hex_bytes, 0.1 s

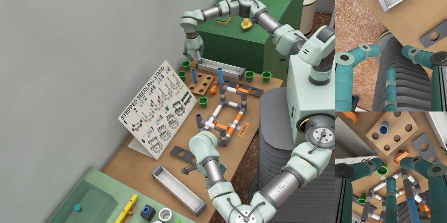R -71 1102 1276, 1 100 -1, 98 -1 -21, 34, tips 0 -24 146, 22 13 146, -22 13 146. L -54 1128 599, 2 100 0, -72 2 69, 40, tips 0 28 146, 24 -14 147, -24 -14 147. Base. Camera 1329, -15 75 64, 98 20 0

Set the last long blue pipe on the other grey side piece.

84D7A18D77FE7E37EEC3D800800800800800800800800800800800800800800800B88800800800800800800800800800800800800
